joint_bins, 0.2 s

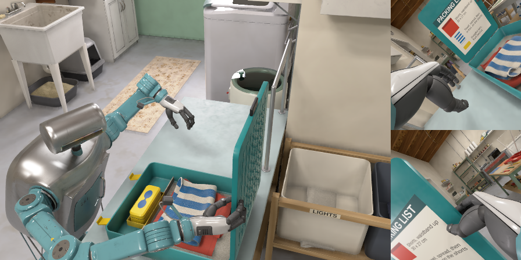R joints 122 34 -71 54 118 -26 55, 830 -178 1140, 32 95 0, 94 -32 6, 19, tips 15 30 124, 21 64 125, 4 64 125. L joints 141 77 -68 131 87 -87 45, 499 289 1021, 31 0 -95, -94 18 -30, 50, tips 15 -15 124, 21 -79 126, 4 -79 126. Torso joints 70. Base. Camera 989 -888 1893, -28 77 -57, 95 32 -4

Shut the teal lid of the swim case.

128 131 127 134 126 129 129 49 128 128 128 128 128 128 128 128 128 128 128 128 128 128 128 128 132 128 128 128 128 128 128 128 128 128 128 128 128 128
